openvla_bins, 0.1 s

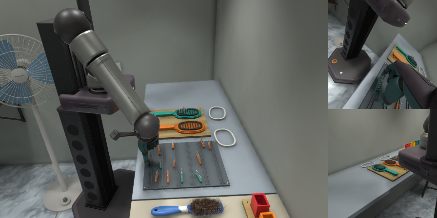R -68 177 920, 6 87 49, -13 -48 87, 34, tips 15 13 124, 15 79 125, 6 44 72, -10 41 64, -21 39 58. Base. Camera 647, -6 -87 -49

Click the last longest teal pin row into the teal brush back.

134 115 133 127 128 131 83 128 128 128 128 128 128 128 128 128 128 128 128 128 128 128 128 128 128
